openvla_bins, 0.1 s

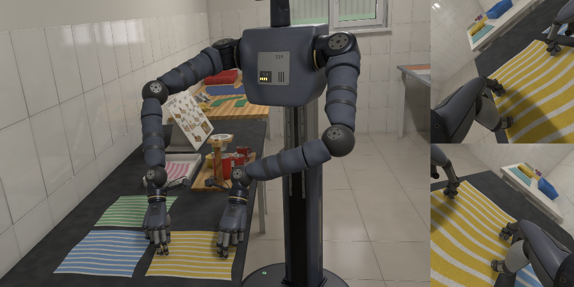R -156 322 1299, 16 94 29, -9 30 -95, 55, tips 15 12 124, 24 82 125, 6 81 125, -10 40 66, -21 39 59. L 36 319 1258, -1 95 33, 30 -31 90, 54, tips 15 -12 124, 24 -82 125, 7 -82 125, -10 -40 66, -21 -39 59. Base. Camera 706, -8 -95 -31

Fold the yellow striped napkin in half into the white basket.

128 128 128 128 128 128 129 127 133 128 128 126 128 128 125 128 128 128 127 128 128 128 128 128 128 128 128 128 129 128 124 128 128 130 128 129 130 127 128 128 128 128 128 128 128 128 128
